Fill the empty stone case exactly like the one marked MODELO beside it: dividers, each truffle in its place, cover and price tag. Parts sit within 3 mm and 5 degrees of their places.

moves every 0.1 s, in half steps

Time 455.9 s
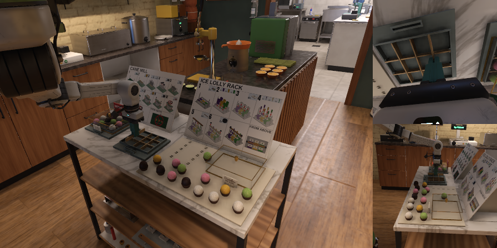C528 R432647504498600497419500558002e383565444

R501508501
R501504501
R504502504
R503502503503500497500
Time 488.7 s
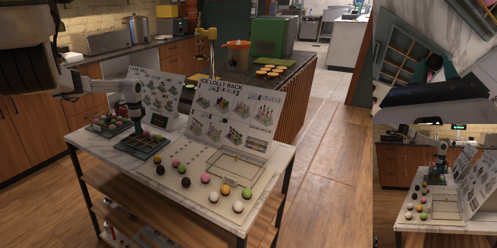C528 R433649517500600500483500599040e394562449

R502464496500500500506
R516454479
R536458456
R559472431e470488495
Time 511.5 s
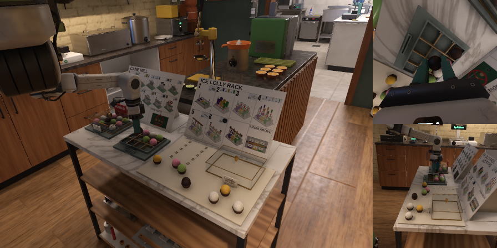C528 R436638501500600500483500599032e379558445

R501520499
R503538500
R503544500
R500536500
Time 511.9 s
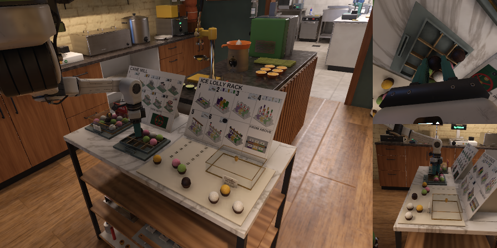C528 R436644501500600500484500599032e381561444

R501526499
R501518499500500500508
hold
hold
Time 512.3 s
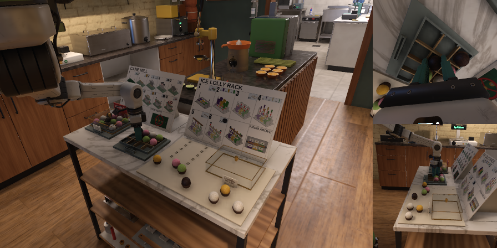C528 R436649501500600500483500599032e383564444

hold
hold
hold
hold
hold
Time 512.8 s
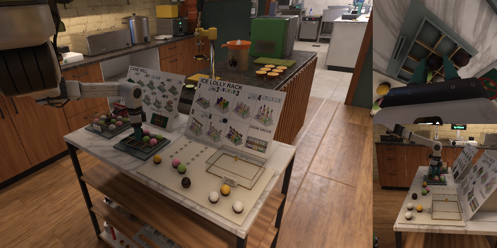C528 R436649501500600500483500599040e383564444

R500482500
R502466496500500500505
R515458481e483478502
R534464457e486482502
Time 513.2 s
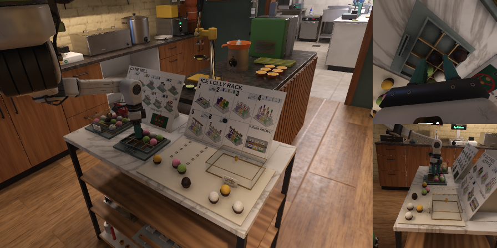C528 R437643500500600500483500599040e380561444

R555476430e490494498
R570486410500500500500e499508496
R578494402e509514497
R580498401e520514504
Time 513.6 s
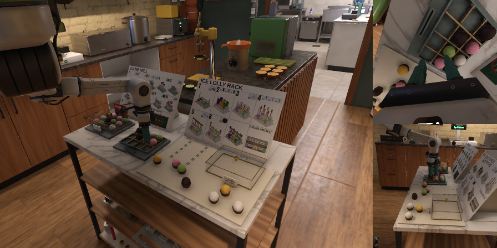C528 R451639482500600501483499599045e380561444

R579500399e527516505
R579500399e537520507
R579500399e544522509
R578498402e552524509
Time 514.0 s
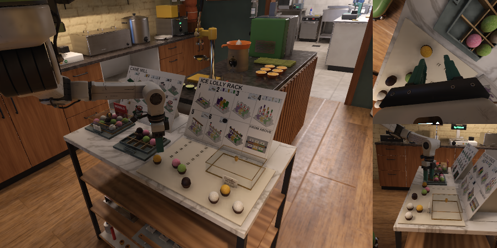C528 R465639463500600500483500599045e387565445

R578498402e559526508
R580498401e566526507
R579500399e575528504
R577500401e581528501
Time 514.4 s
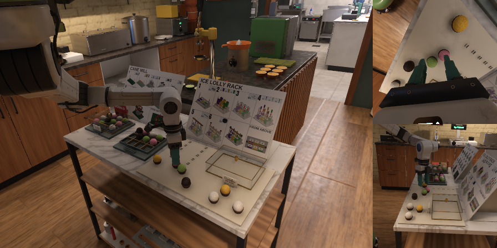C528 R483639440500600500483500599045e401571446

R579500399e588528497
R580498401e594526492
R579498399e598526485
R577502404e598526479
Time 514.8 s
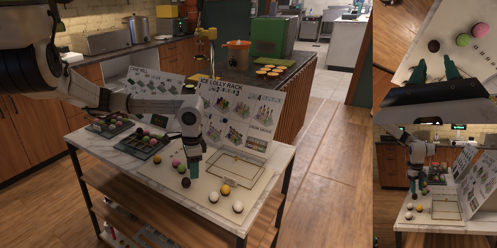C528 R500639418500600500483500599045e422577444

R568506412e590522476
R559508423e577518474
R541510448
R524512470
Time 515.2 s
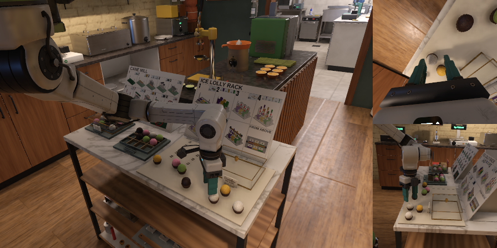C528 R512641402499600500484500599045e438581439

R510508488
hold
hold
hold
hold
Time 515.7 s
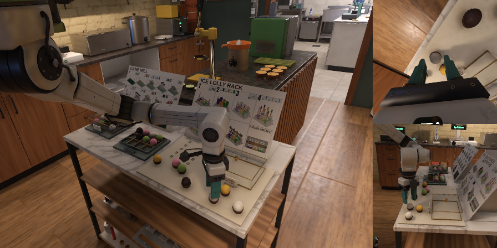C528 R513642401500600500483500599045e440581438

R500518500
R500536500
R500536500
R500526500500500500497
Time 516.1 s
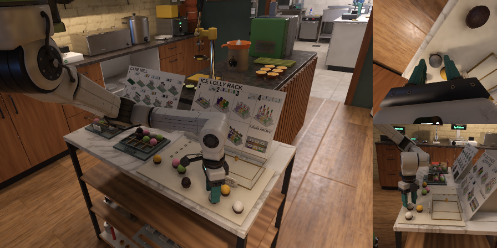C528 R513647400500600500483500599045e439583437

R500514500
R500506500
hold
R500500500500500500497
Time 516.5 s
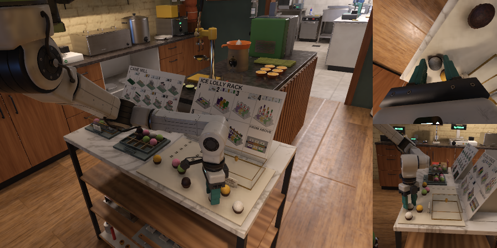C528 R513650401500600500483500599042e439584436

hold
R501498499500500500497
hold
R500500500501500499497
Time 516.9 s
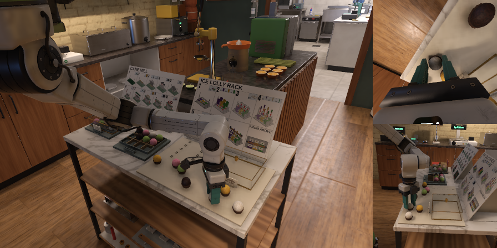C528 R514650401500600500483500599037e439584436

hold
R499500499500500500497
hold
R500496500
